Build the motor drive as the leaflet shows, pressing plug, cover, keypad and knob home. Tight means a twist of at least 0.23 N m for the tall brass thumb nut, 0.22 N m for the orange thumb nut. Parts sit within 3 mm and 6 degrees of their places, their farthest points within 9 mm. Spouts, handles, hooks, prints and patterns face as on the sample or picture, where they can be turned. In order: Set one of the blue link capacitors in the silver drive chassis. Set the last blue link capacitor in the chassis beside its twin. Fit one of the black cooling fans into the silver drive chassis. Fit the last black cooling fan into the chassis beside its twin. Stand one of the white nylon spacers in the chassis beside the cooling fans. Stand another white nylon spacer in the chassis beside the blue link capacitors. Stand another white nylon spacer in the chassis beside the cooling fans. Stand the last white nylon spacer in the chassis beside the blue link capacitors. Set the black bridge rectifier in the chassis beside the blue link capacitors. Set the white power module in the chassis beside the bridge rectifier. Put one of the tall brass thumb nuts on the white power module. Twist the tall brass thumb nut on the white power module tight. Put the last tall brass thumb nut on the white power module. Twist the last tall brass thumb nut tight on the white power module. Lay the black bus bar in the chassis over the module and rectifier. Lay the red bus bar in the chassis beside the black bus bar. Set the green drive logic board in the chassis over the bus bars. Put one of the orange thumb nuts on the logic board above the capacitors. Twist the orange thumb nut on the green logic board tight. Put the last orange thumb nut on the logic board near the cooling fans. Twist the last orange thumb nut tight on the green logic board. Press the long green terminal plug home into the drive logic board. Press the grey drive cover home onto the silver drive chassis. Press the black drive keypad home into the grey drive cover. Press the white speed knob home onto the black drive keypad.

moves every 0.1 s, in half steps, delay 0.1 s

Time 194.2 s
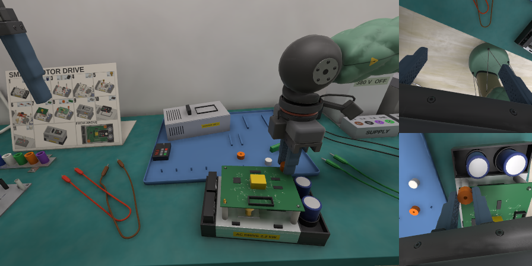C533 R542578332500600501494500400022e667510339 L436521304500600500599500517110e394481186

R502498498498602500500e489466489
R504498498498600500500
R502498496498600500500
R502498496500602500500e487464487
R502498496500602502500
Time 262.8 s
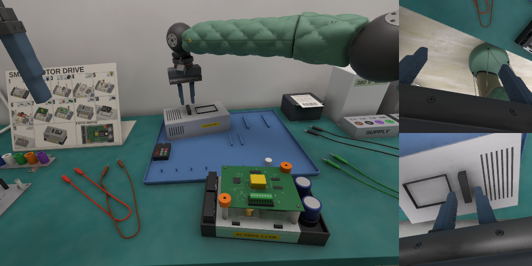C533 R483575420500600500402500479027e585520343 L436521304500600500599500517110e395481185

R504532498
R504524498
R502512498
R502504496
R502500496
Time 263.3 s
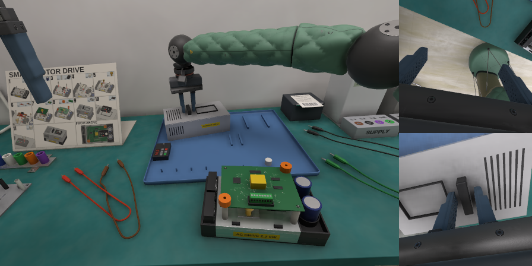C533 R483582420500600500402500479027e586524345 L436521304500600500599500517110e395481185

hold
R504498498500502500473
hold
hold
R502496498
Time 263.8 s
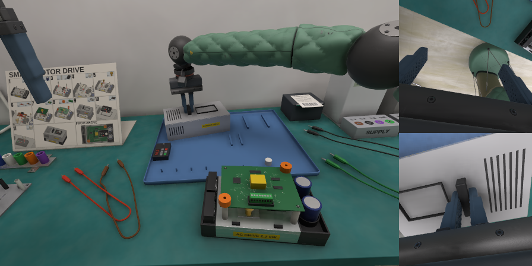C533 R483583420500600500402500479013e586524345 L436521304500600500599500517110e395481185

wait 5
R504494496
hold
hold
hold
R504474496
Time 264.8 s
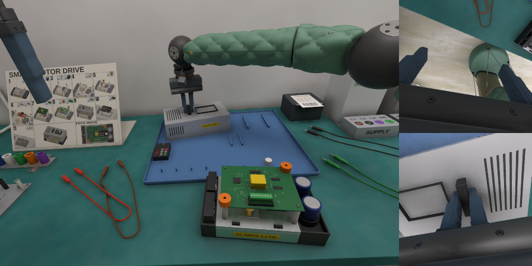C533 R483583420500600500402500479013e586524345 L436521304500600500599500517110e395481185

R505450490
R514432467500502500500
R525422440500504500500e536450492
R534428422500508500500
R537438410500510500500
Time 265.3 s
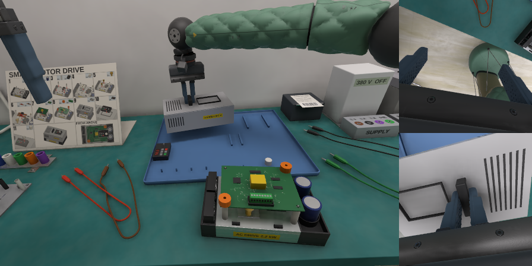C533 R486568411500600500402500482013e593515344 L436521304500600500599500517110e395481185

R537454404500508500500
R536462402498508500500
R538466398498510500500
R538468398498510500500
R540472396500510500500e547462483
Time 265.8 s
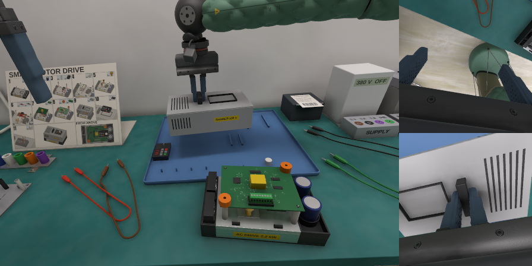C533 R497557382500600500400500492013e618497340 L436521304500600500599500517110e395481185

R542476393500508498500e545462481
R540478394498508498500e541470484
R540480396498510500500e539474484
R540484396498510500500e537474482
R540486394498510500500
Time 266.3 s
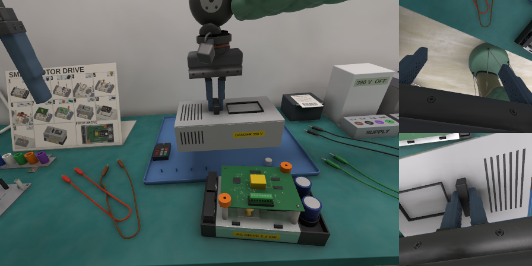C533 R507553356500600500400500501013e630488335 L436521304500600500599500517110e395481186

R540490396500510500500
R540494396500510498500
R538498402498508498500
R531502416498508500500
R525508438e510488491
